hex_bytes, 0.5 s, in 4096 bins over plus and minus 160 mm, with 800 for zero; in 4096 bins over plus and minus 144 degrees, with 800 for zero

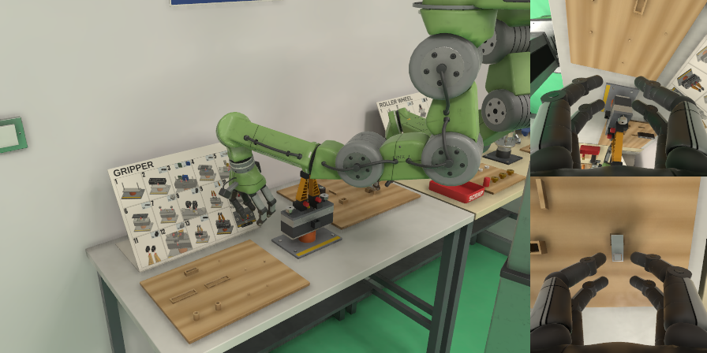R 401 697 1551, -15 97 20, 82 0 58, 30, tips 19 -23 146, 18 23 147, -18 23 147, -18 -23 147. L -34 573 1087, 17 97 19, -76 0 66, 39, tips 18 27 147, 18 -28 147, -18 -27 146, -18 27 147. Base. Camera 762, -1 40 92, 100 2 0

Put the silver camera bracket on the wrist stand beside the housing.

7C47FB8D1801803800E6B8008537FF80079E80080079E800800862800800800800800800800AF3800800800800800800800800800800800800800800800
